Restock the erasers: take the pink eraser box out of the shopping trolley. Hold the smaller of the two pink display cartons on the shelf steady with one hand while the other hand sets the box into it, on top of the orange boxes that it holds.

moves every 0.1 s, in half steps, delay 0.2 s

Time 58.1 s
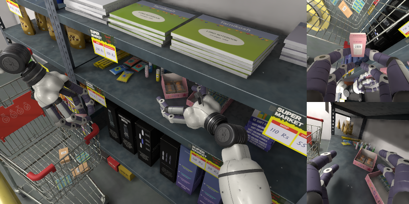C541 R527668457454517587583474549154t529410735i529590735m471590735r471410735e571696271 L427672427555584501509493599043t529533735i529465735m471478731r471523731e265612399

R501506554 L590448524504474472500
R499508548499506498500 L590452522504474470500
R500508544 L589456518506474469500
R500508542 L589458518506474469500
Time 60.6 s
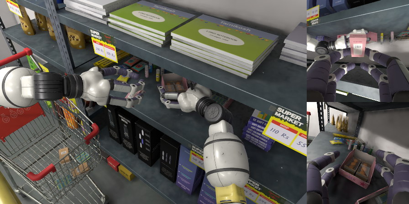C541 R526675484457519588584473547132t529421735i529578735m471579735r471421735e554683295 L481643440579538549447500585043t529533735i529465735m471477731r471523731e309648434

Rr500510500 L501500502
L507498508501502498500
Rt500501500i500507500m500499500r500501500 L516496518503502495500
L534494530505504490500
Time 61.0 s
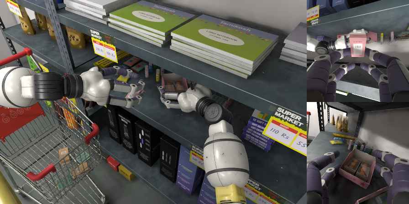C541 R526675484457519588584473547122t529422735i529570735m471578735r471423734e554683295 L481643440579538549447500585043t529533735i529465735m471477731r471523731e309648434

R501500502m500498500 L550494537508506485500
L564496548510508483500e521534502
Rm500497500 L574496555510508483500e535540506
L576496559510506483500e540546507
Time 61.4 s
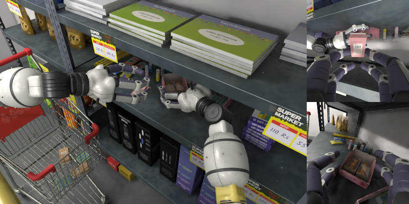C541 R526675484457519588584473547127t529423735i529576735m471578735r471422734e554683295 L488641446582531548449500586043t529533735i529465735m471477731r471523731e311652434

L572500560510506483500e541548505
Rm500496500 L566504562508502485500
Rr500503501 L560510562505500490500e556566500
L553516562501496496500
